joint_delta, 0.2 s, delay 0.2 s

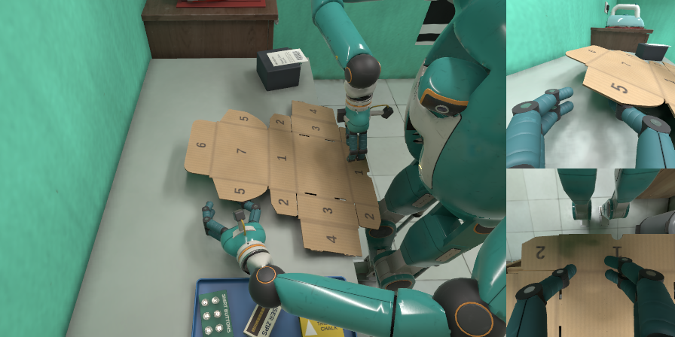R joints 75 41 -87 128 73 -78 12, 241 -65 825, -11 2 -99, -1 100 3, 41, tips 0 -29 146, 12 28 147, -12 29 147. L joints 40 41 -40 66 138 -45 -6, 566 125 842, 37 -90 -24, -93 -38 -1, 50, tips 0 34 145, 12 -33 146, -12 -33 146. Torso joints 487. Base. Camera 514 585 1500, -1 -65 -76, -100 2 0

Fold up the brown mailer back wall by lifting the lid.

R533519481562344489475499t500500500i500500500m500500499 L523477506439510429472501t500501500i500500500m500500500 B500500500
